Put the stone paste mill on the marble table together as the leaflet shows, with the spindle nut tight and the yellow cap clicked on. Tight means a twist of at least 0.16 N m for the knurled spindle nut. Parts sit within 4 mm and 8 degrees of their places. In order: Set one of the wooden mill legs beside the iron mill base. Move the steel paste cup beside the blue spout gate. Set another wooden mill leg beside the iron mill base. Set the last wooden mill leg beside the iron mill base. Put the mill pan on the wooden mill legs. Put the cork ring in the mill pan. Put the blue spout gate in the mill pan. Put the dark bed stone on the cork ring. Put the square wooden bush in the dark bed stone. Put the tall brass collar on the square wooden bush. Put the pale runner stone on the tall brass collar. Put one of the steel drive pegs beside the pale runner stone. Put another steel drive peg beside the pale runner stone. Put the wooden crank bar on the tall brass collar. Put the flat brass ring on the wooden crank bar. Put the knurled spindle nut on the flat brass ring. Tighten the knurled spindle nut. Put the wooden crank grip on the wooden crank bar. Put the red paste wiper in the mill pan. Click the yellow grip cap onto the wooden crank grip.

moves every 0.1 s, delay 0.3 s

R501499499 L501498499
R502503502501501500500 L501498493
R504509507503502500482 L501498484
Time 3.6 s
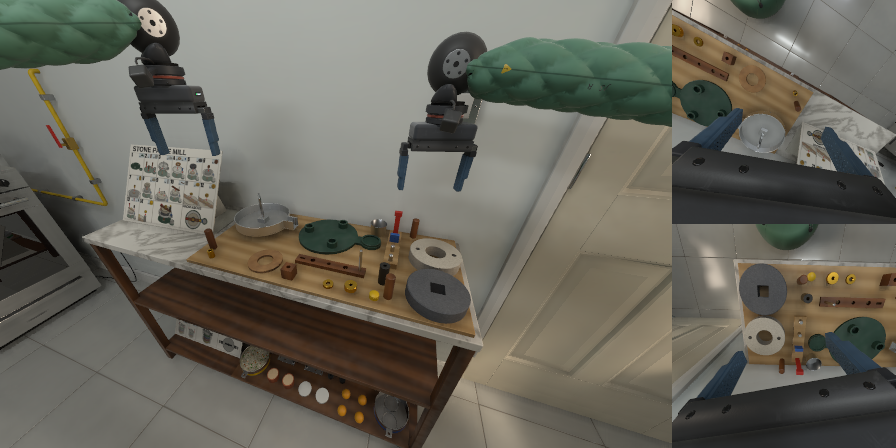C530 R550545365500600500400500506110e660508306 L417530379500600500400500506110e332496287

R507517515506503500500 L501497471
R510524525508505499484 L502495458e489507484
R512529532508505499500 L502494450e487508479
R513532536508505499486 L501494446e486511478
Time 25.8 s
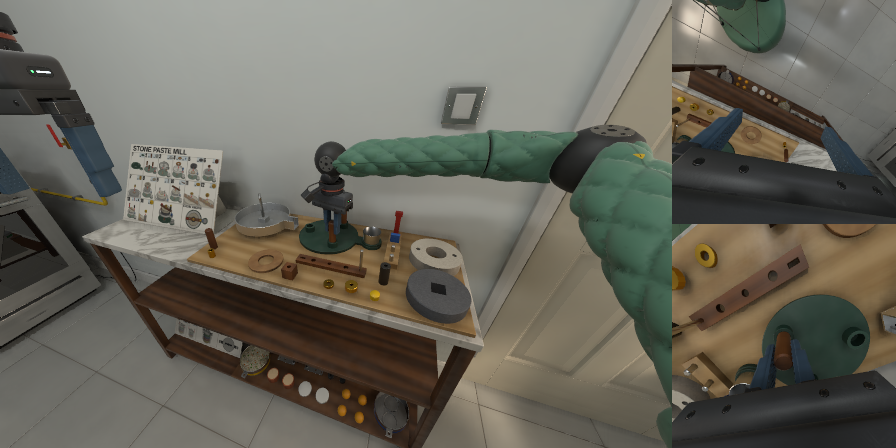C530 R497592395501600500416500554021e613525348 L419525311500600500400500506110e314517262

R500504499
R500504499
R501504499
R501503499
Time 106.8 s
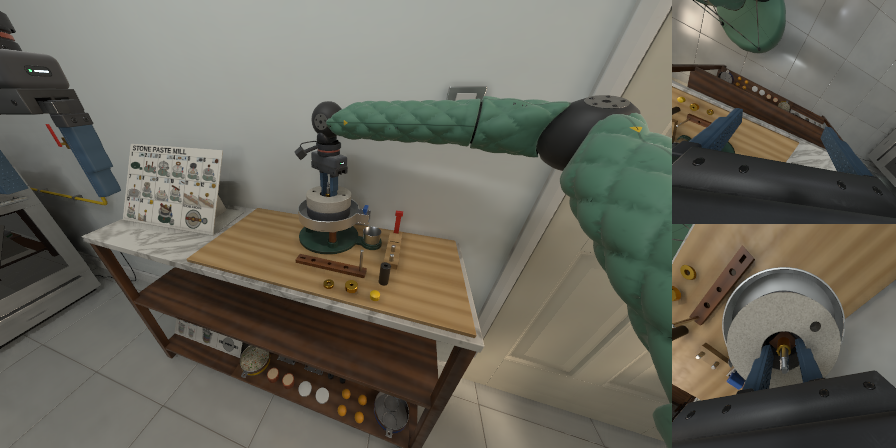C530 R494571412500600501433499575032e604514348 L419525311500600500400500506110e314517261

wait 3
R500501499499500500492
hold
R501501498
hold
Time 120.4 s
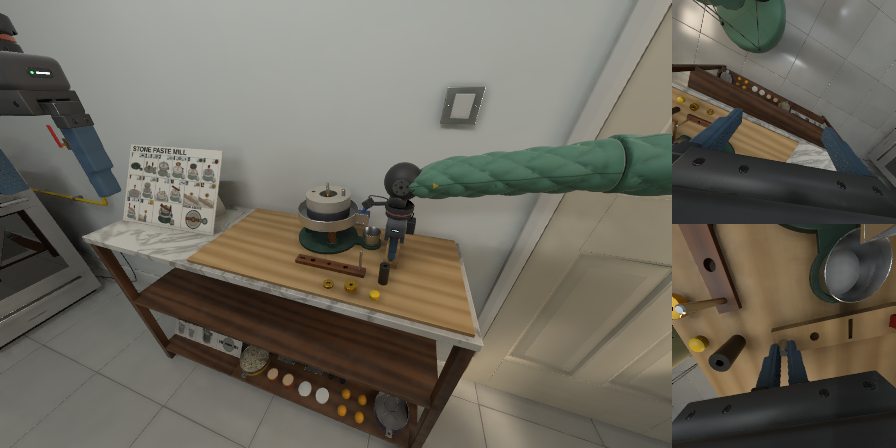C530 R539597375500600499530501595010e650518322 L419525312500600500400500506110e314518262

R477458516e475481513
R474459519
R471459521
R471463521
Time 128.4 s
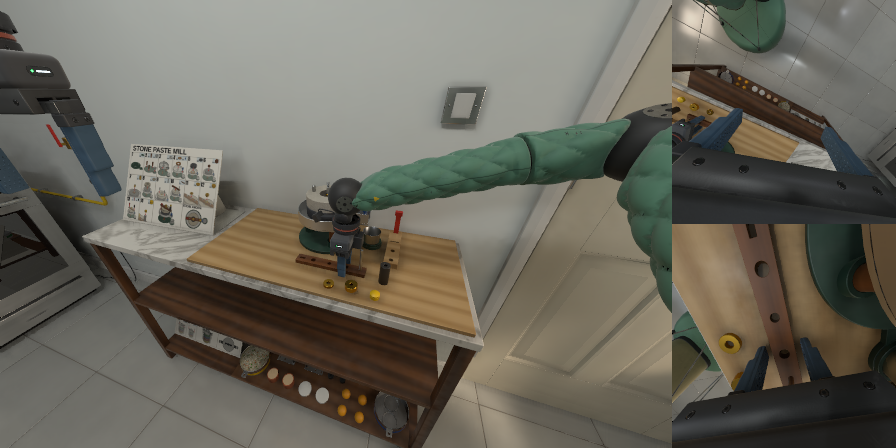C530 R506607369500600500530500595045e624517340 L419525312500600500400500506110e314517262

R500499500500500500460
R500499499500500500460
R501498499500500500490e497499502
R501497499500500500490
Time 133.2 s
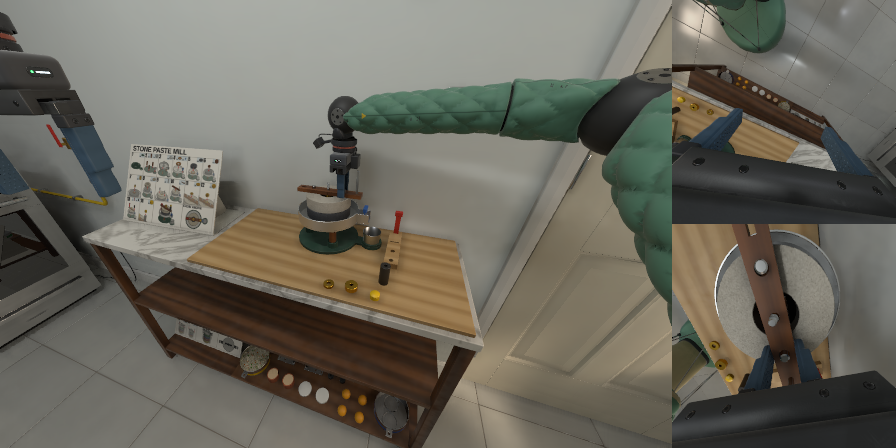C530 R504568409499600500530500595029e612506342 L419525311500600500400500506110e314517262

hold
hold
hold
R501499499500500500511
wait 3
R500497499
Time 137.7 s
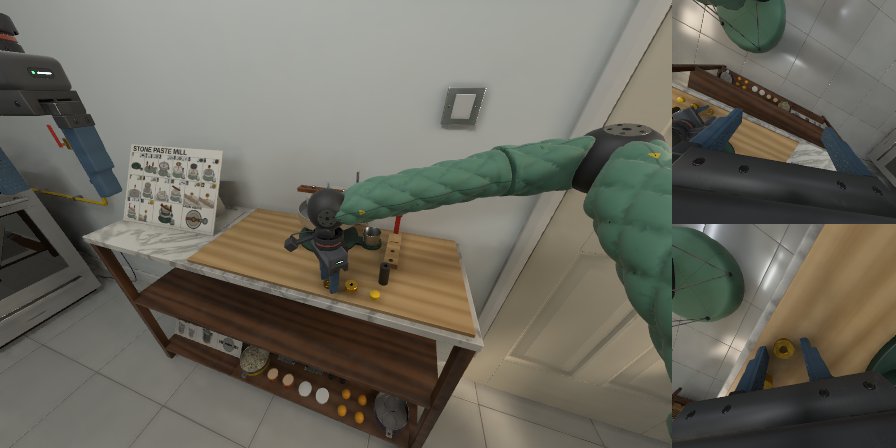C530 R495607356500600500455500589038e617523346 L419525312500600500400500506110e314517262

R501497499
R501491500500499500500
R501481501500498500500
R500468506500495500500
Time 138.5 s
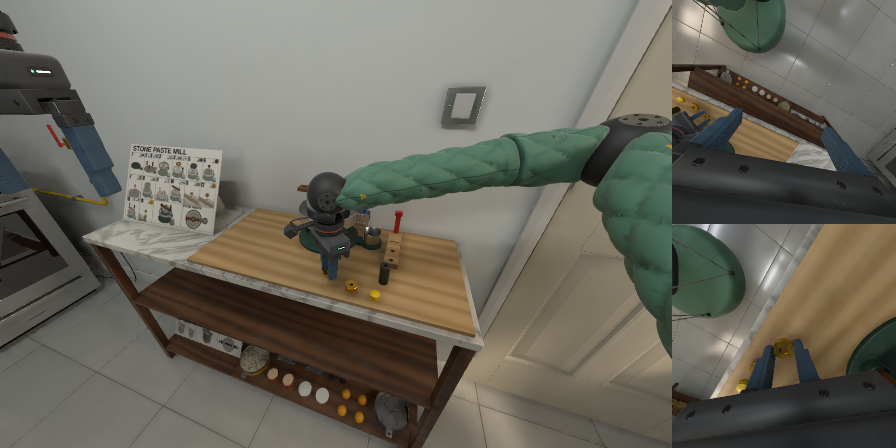C530 R495597358499600500450500586027e619520344 L419525312500600500400500506110e314517262

R500459533500484500500
R500463534500484500500e489494503
R500464535500483500500e487494504
R500467536501482500500e485498506
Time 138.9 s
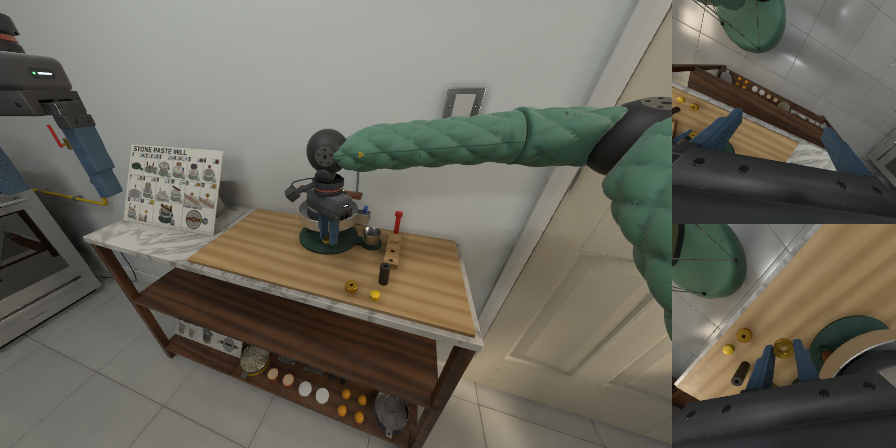C530 R495579369499600500431500573027e618514342 L419525312500600500400500506110e314517262

R500469538501482500500e484500507
R500473537501483500500
R500476536501483500500
R500481535501482500500
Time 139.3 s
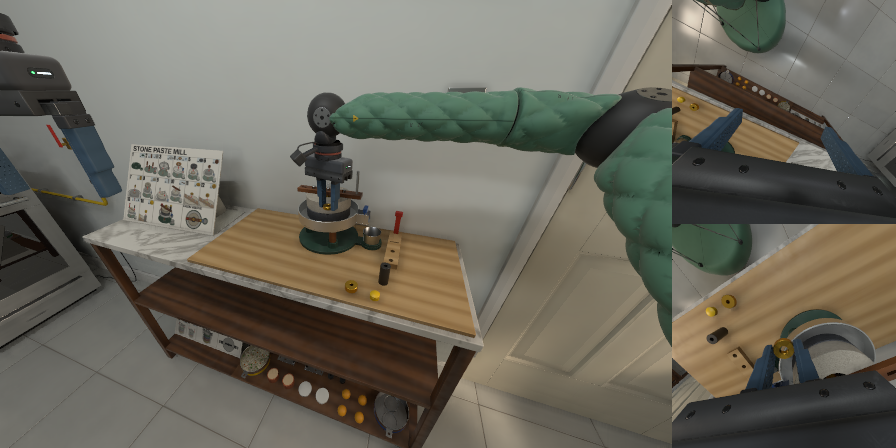C530 R494564385499600499415500552027e615511343 L419525312500600500400500506110e314517262

R500484534501482500500
R500491529500484500500
R501497524500485500500e483505508
R501505517501488500500e487507507
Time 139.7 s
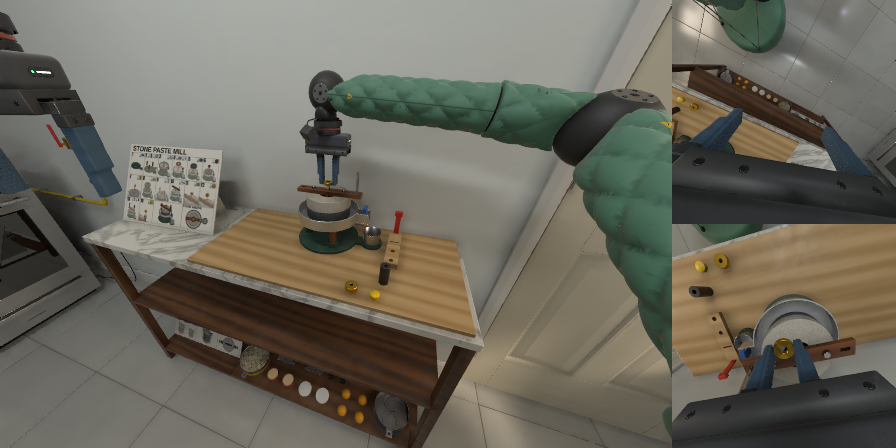C530 R494554404499600499403500524027e606512347 L419525311500600500400500506110e314517262

R501507509501492500500
R501505504
hold
hold
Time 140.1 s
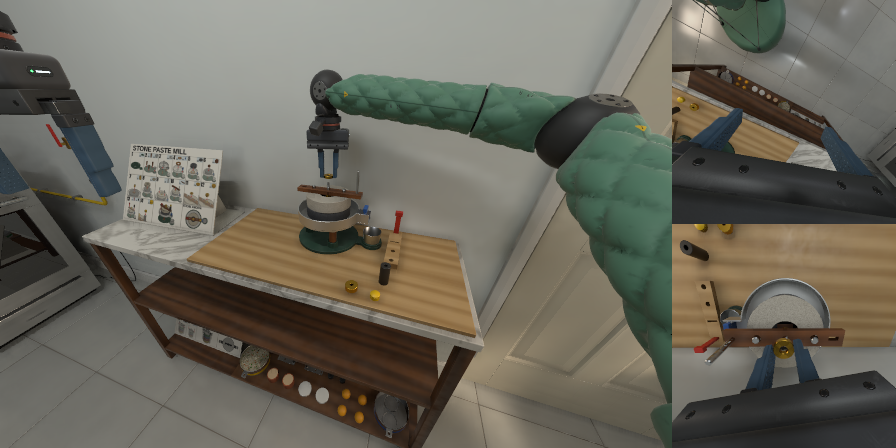C530 R494555412500600499400500506027e603514349 L419525311500600500400500506110e315517262

hold
R501499499
R500501499501500500500
R499503499
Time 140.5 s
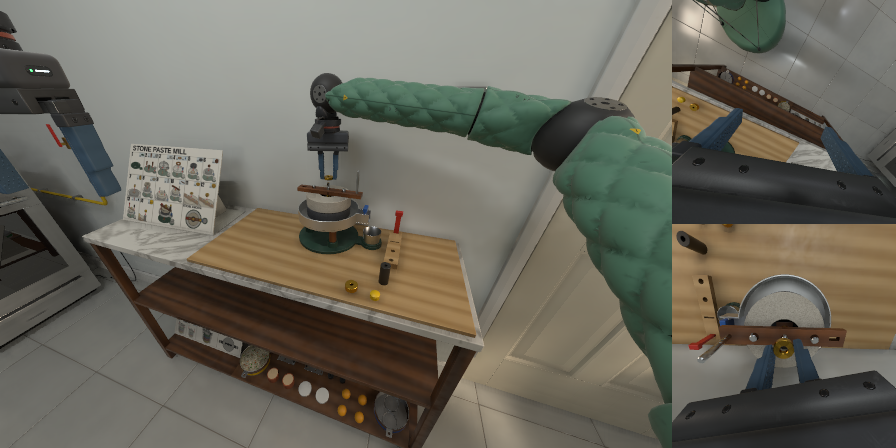C530 R494556412500600499400500505027e602515349 L419525311500600500400500506110e314517262

R500504499
R501504499
R501504499
R501504499
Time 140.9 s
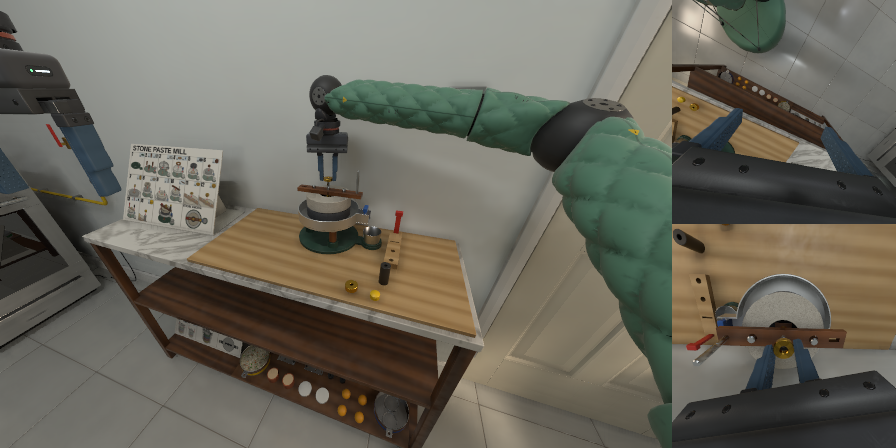C530 R493557412500600500400500505027e602515349 L419525311500600500400500506110e314517262

R501504499
R501504499
R501504499
R501505499
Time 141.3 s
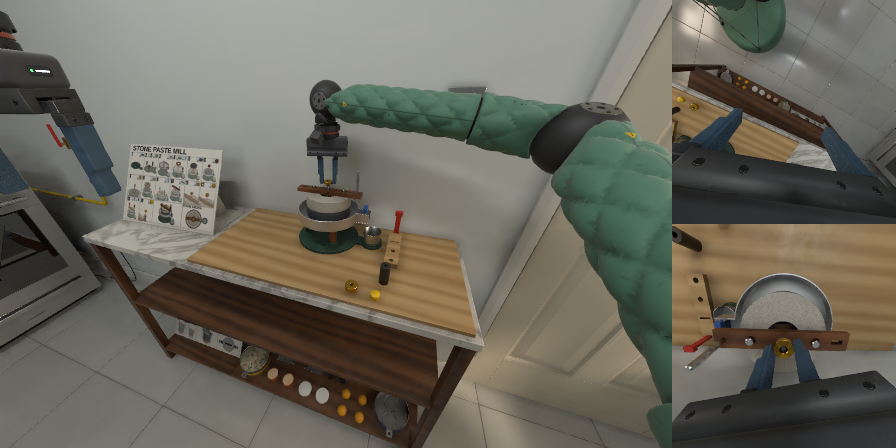C530 R493560413500600500400500505027e603517349 L419525311500600500400500506110e314517262

R501505499
R501504498
R501503498
R501503499
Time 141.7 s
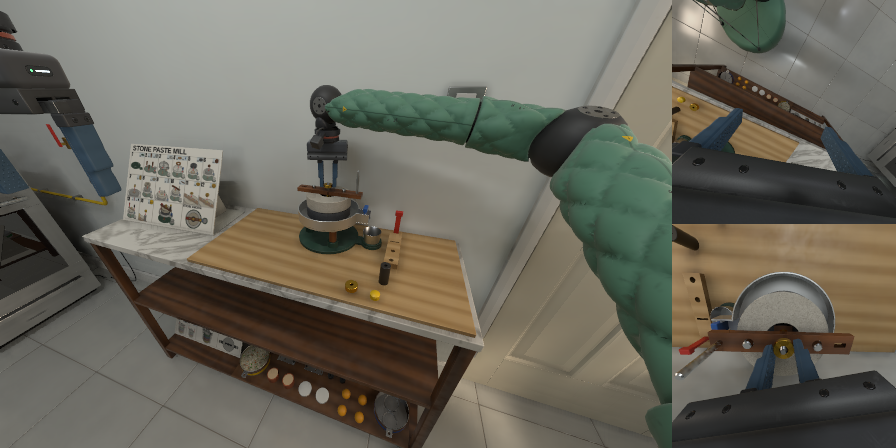C530 R493562413500600500400500505027e603518350 L419525311500600500400500506110e314517262

R501502499
hold
R501498499
hold
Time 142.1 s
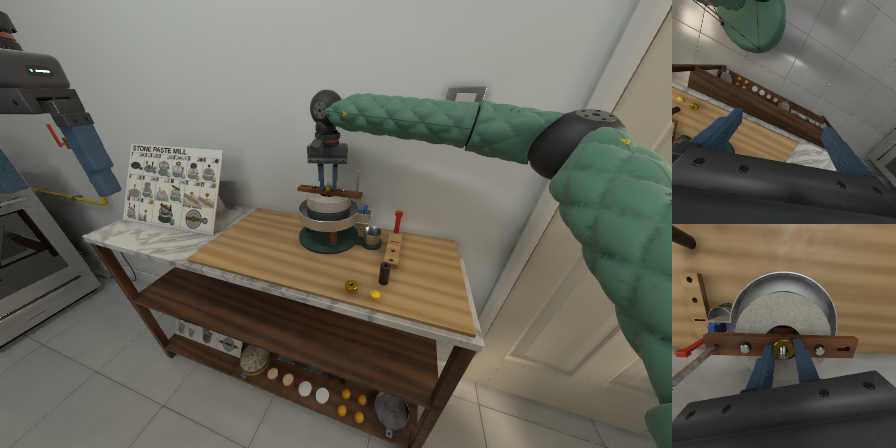C530 R493564413500600500400500505027e603519350 L419525311500600500400500506110e314517262

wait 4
R501499499501500500510
hold
hold
hold
R501495499
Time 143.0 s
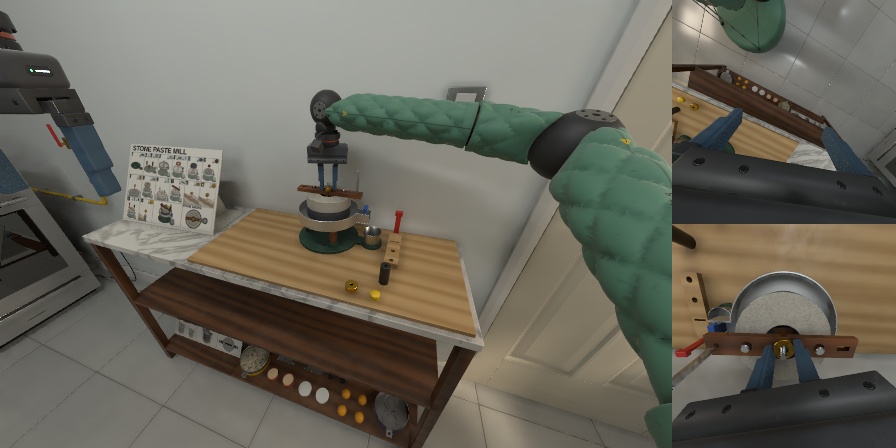C530 R493564413500600501400500505030e603519350 L419525311500600500400500506110e314517262

R501487499
R501482497500499500500
R502481495
R503484489500497500503
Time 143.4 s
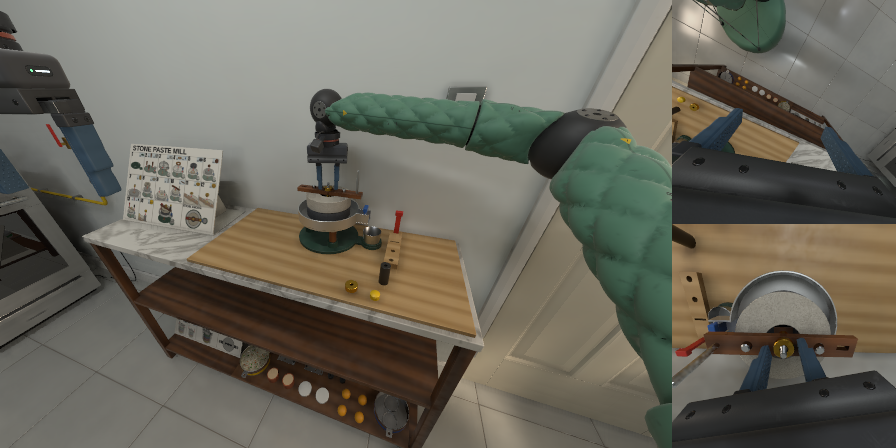C530 R493562413500600501400500505037e603518350 L419525311500600500400500506110e314517262

R506491478500493500500
R509500467500491500505
R512508459500490500500e520505494
R512514456499490500500e523508493
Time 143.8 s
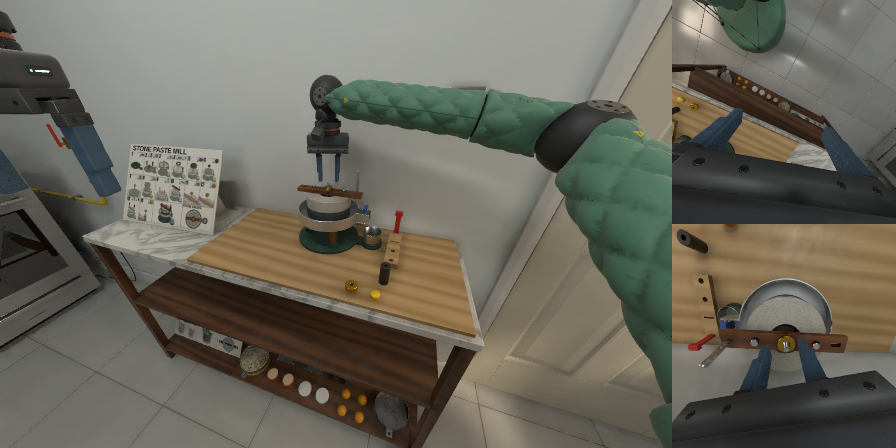C530 R495556408500600501400500499040e606515348 L419525311500600500400500506110e315517262

R512518454499490500500e522511494
R511521455500491500504e521513494
R511523456500491500500e521514494
R512525457499491500500e519516495
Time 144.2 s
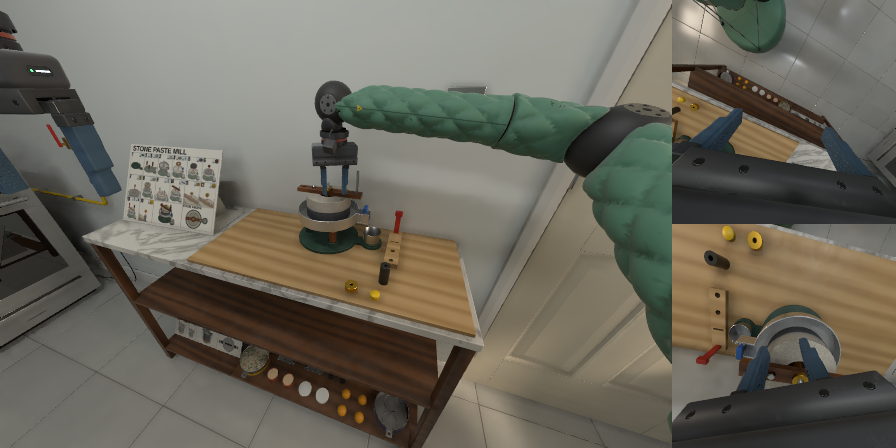C530 R499562389500600501401500484042e617518344 L419525311500600500400500506110e314517262

R511525458499491500500e517516496
R511527459499491500504e516517496
R511530459499491500500e515518496
R510531463499491500500e514519497
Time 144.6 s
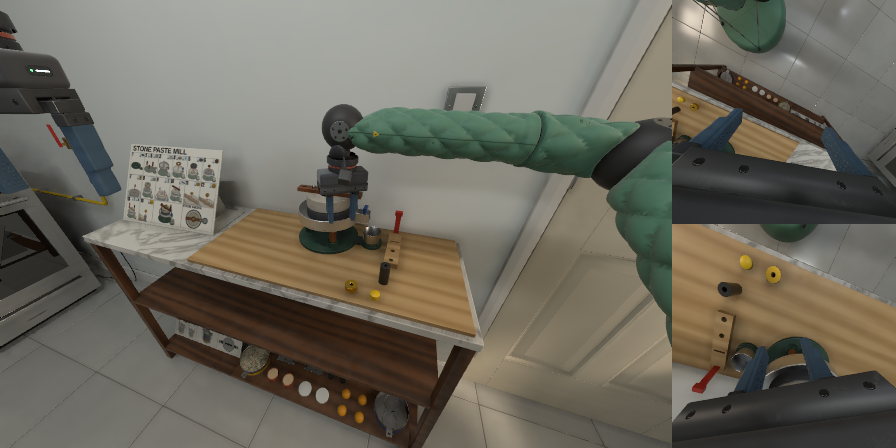C530 R504573371500600501404500471046e627523341 L419525312500600500400500506110e314517262

R508531469500492500500e510519499
R506530475500493500500e506519501
R504523485e503515502
R503515492499498500500
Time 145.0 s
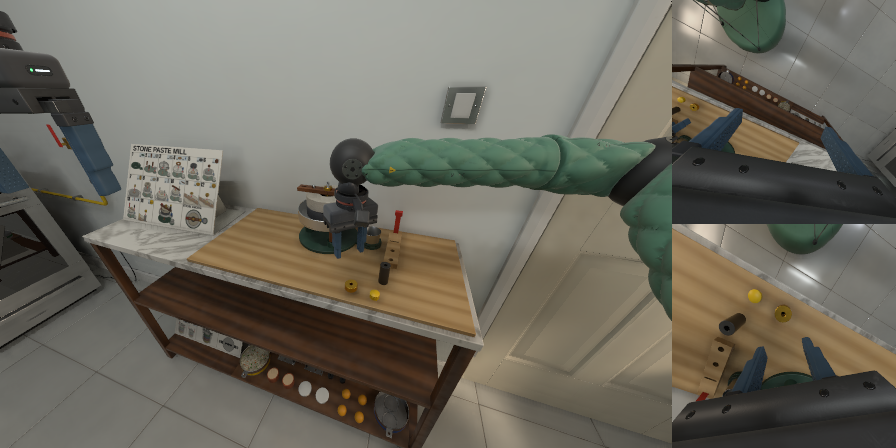C530 R508587355500600501409500458050e633530339 L419525312500600500400500506110e314517262

hold
hold
R501498499
hold
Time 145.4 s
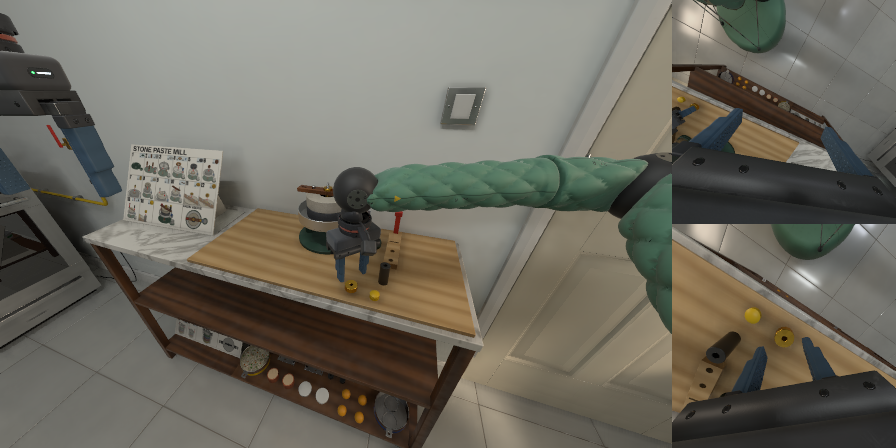C530 R509595351500600500411500454050e634534339 L419525312500600500400500506110e314517262

R501502499
R500507499
R500513500
R500519500
R501520499
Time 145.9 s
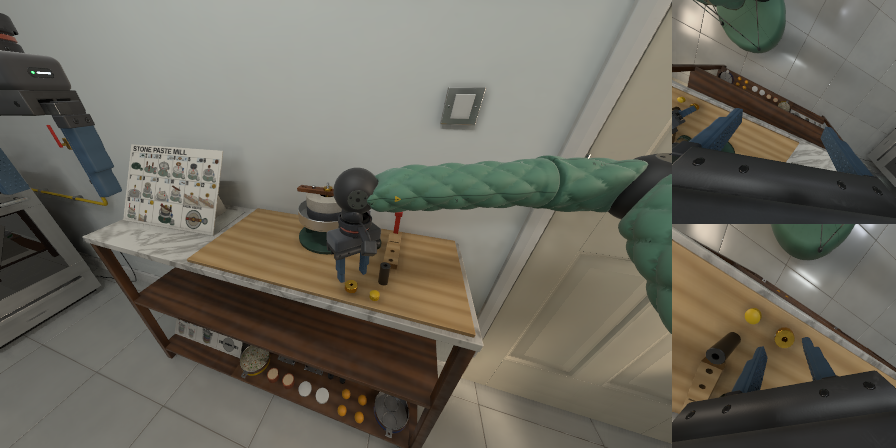C530 R509596351500600500411500454050e634535339 L419525312500600500400500506110e314517262

R501516499
R501510499
hold
R500500499
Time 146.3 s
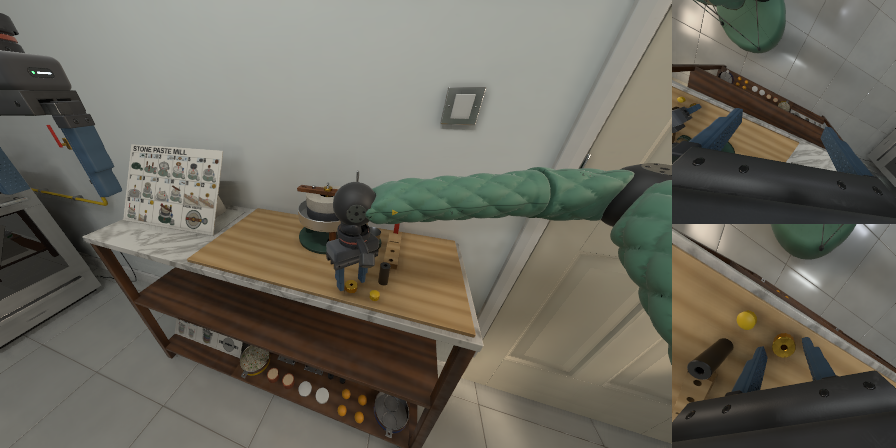C530 R509603351500600500411500454050e634539340 L419525312500600500400500506110e314517262

R500499499501500501460
R501499499500500501460
R501498500500500500460
R501498500
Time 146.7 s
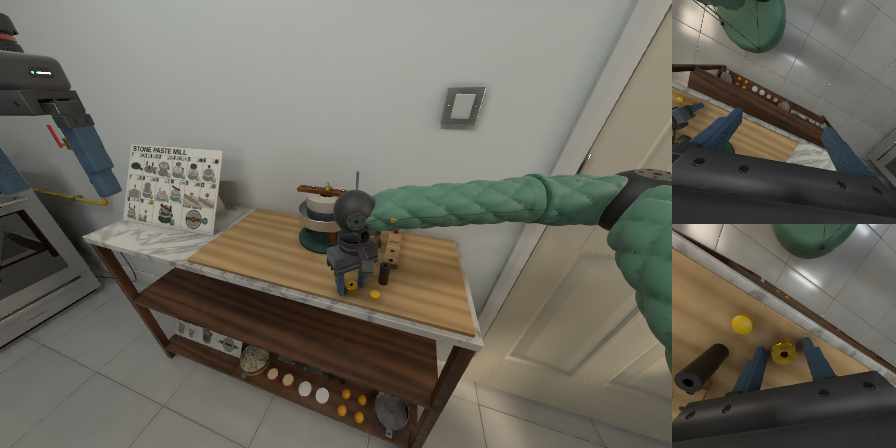C530 R509606351500600500411500454050e634541341 L419525312500600500400500506110e314517262

Re498498501
hold
R501499499500500500460
hold
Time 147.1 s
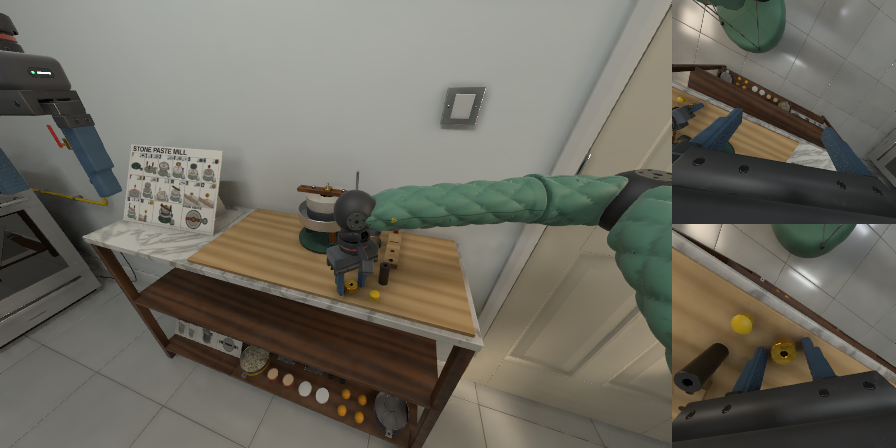C530 R509606351500600500411500454050e634541340 L419525312500600500400500506110e314517262

R501498499
R500491500
R500481502
R498469509500499500500
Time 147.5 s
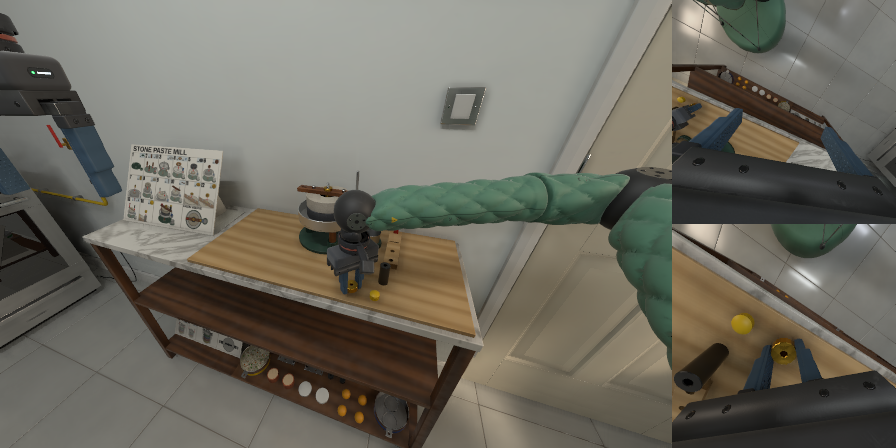C530 R509606351500600500411500454030e634540340 L419525312500600500400500506110e314517262

R496459517500498500500
R494456524500498500500e491479502
R493457530500498500500
R492459534500497500500
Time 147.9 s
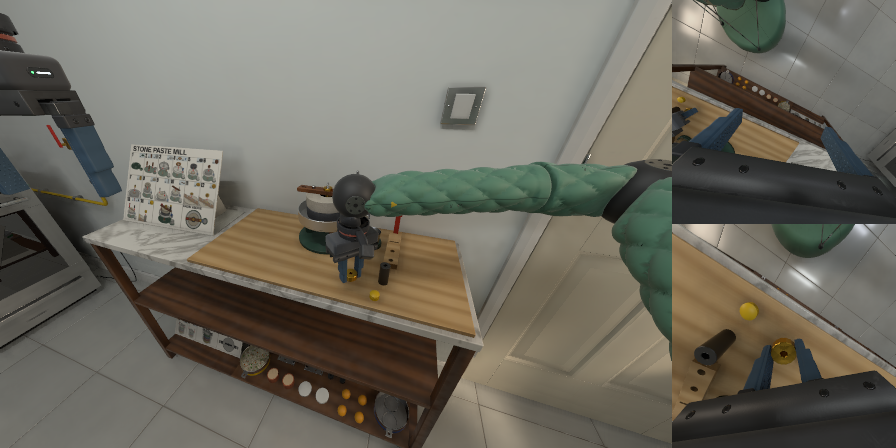C530 R508594356500600500412500453030e633535340 L419525312500600500400500506110e314517262

R491460537501497500500
R491462539501497500500e479486508
R490464540e477487509
R490466540501498500500e475489510
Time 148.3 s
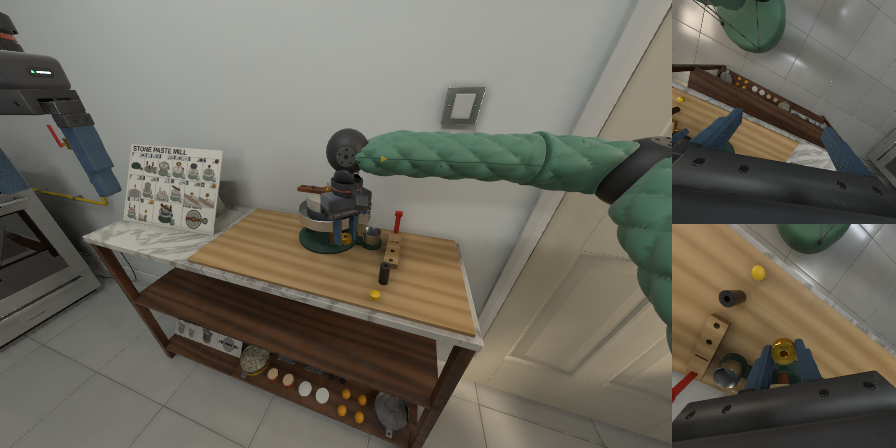C530 R504576371500600500414500450030e627526342 L419525312500600500400500506110e314517262

R490467542501497500500e474490510
R490471543501497500500e471493511
R490472545501497500500e468494512
R490478543501497500500e468496512
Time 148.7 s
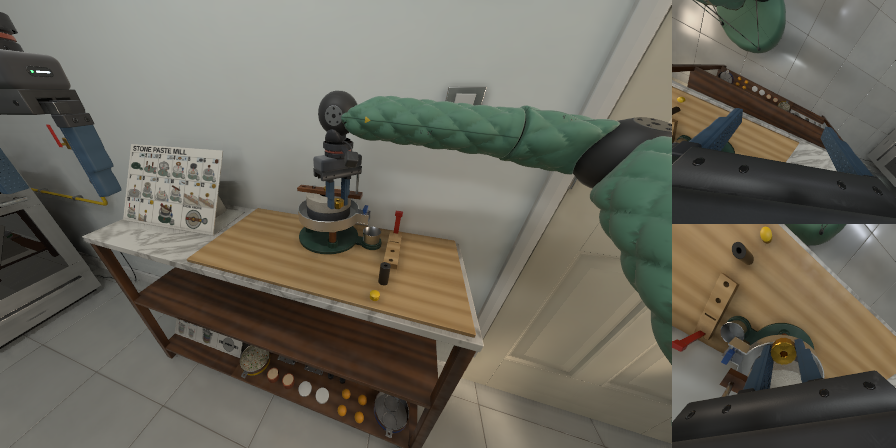C530 R500563386500600500415500447030e620521344 L419525312500600500400500506110e314517262

R491486538501497500500e470499511
R493497528501497500500e477503509
R497506516
R500506507
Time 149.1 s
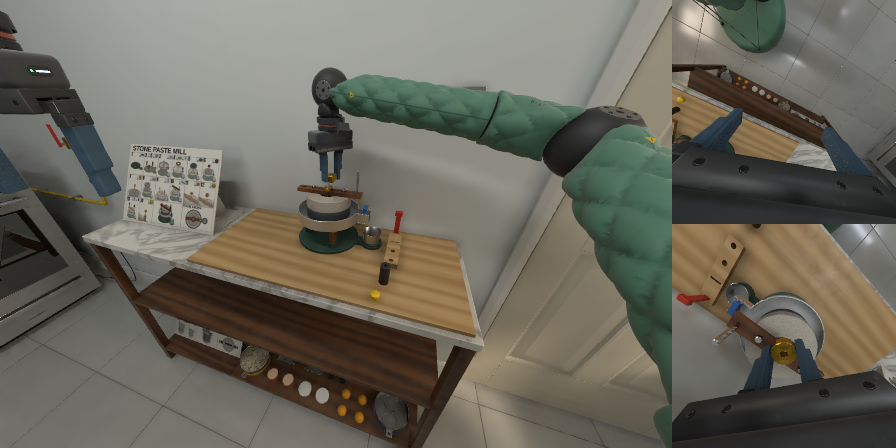C530 R494553408500600500418500442030e605517349 L419525311500600500400500506110e314517262

hold
R500499499
hold
hold
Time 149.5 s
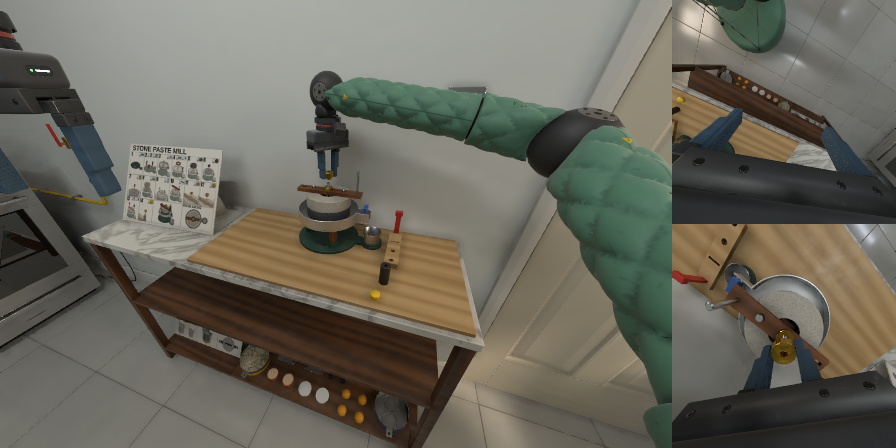C530 R493555412500600500419500441030e602518350 L419525311500600500400500506110e314517262

hold
R501499499
R501501498
R501504498499499500500
R501504499
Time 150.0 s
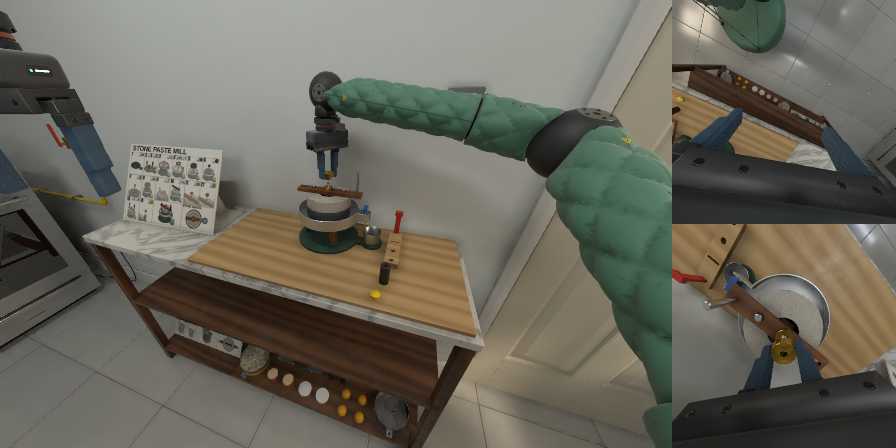C530 R493555413500600501419500441030e602518350 L419525311500600500400500506110e314517262

R501504499
R501504499
R501504499
R501504499
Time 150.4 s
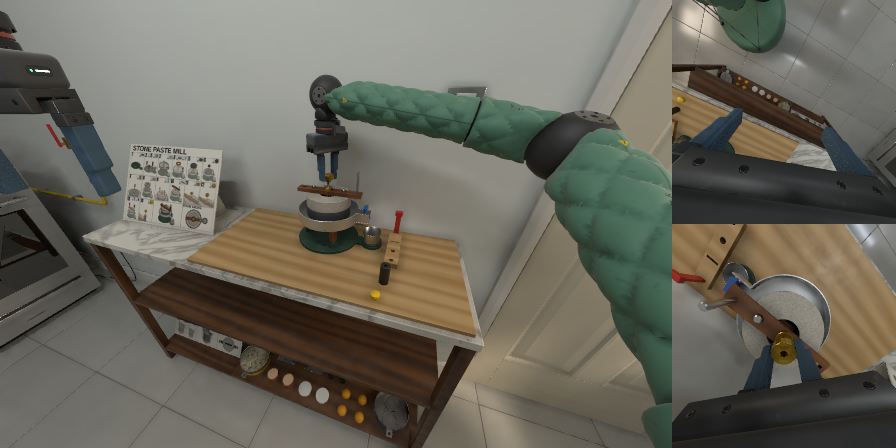C530 R493557412500600500420500441030e602519350 L419525311500600500400500506110e314517262

R501504499
R501502498
R501498499
hold
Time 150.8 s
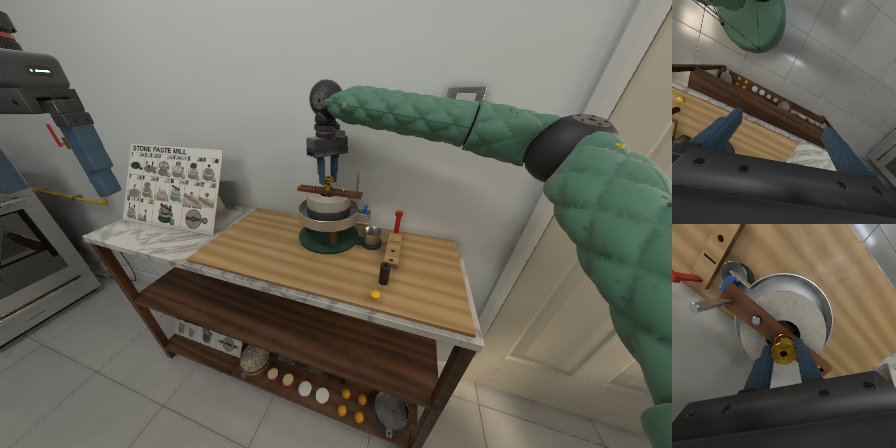C530 R493560413500600500420500441030e603521351 L419525311500600500400500506110e314517262

hold
hold
hold
hold
